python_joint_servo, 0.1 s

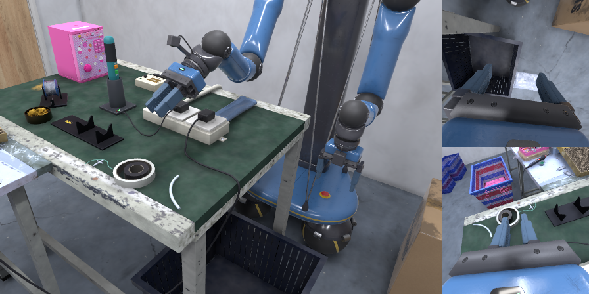R joints -13 40 82 -22 -67 -159, 806 -128 877, 85 -15 -51, -18 -98 0, 26. L joints 3 2 111 0 -113 -3, 435 235 610, 0 0 -100, 0 100 0, 94. Torso joints 441. Camera 1307 390 1210, -71 -47 -52, -57 82 4
right.servo_j([-0.224, 0.702, 1.435, -0.376, -1.163, -2.772])
right.gripper.move(0.026)
left.servo_j([0.054, 0.031, 1.940, 0.000, -1.971, -0.055])
left.gripper.move(0.094)
torso.move(0.441)

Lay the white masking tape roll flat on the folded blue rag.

right.servo_j([-0.224, 0.713, 1.439, -0.374, -1.178, -2.778])
left.servo_j([0.054, 0.031, 1.941, 0.000, -1.972, -0.055])
torso.move(0.433)
